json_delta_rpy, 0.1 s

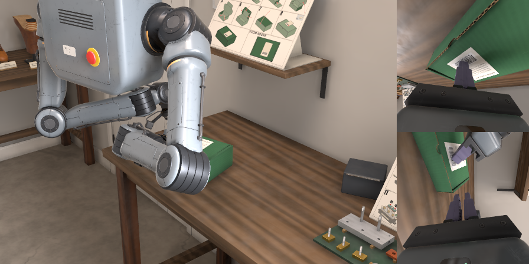R 193 -126 150, 90 5 -43, 43 3 90, 12. L 300 -35 94, 27 -33 -90, 79 62 1, 0. Base. Camera -865 -1037 850, 70 58 -42, 64 -77 0

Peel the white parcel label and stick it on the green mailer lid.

{"left": {"position": {"x": 0.0, "y": 0.0, "z": 8.0}}}
